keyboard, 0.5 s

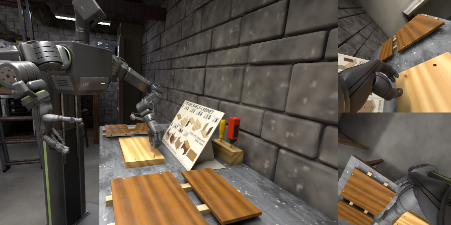R -264 176 500, 89 42 17, -41 91 -8, 81, tips 13 -10 103, 18 89 104, 3 90 105, -11 90 102, -24 88 86. L -56 327 868, 4 100 -4, -65 5 76, 25, tips 13 -22 104, 21 -61 107, 5 -57 105, -8 -34 55, -18 -33 50. Base. Camera 406, 1 19 98, 100 -5 0

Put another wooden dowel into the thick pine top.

R> a1 w1 L> a5 r10 w116 q5 x2 index 0 1 -1
